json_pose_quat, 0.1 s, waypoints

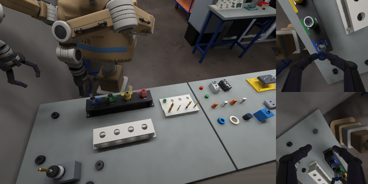R 417 -210 290, 0 0 -100, -97 23 1, 52, tips 0 -35 146, 0 34 146. L 381 42 211, 0 0 -100, 100 -3 0, 17, tips 0 18 145, 0 -16 146. Base. Camera 719 351 738, -59 -8 -81, -17 99 2
{"right": {"position": [0.417, -0.210, 0.290], "rotation": [0.001, 0.620, -0.785, -0.002], "gripper": 0.052, "thumb": [0.000, -0.035, 0.146], "index": [0.000, 0.034, 0.146]}, "left": {"position": [0.381, 0.042, 0.211], "rotation": [0.001, -0.716, -0.698, -0.001], "gripper": 0.017, "thumb": [0.000, 0.018, 0.145], "index": [0.000, -0.016, 0.146]}, "base": [0.000, 0.000, 0.000]}

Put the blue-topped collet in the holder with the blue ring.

{"right": {"position": [0.416, -0.211, 0.291], "rotation": [-0.001, 0.619, -0.786, 0.002], "gripper": 0.053, "index": [0.000, 0.035, 0.146]}, "left": {"position": [0.379, 0.041, 0.205], "rotation": [0.000, -0.716, -0.698, 0.000], "gripper": 0.004, "thumb": [0.000, 0.005, 0.140], "index": [0.000, 0.005, 0.137]}}
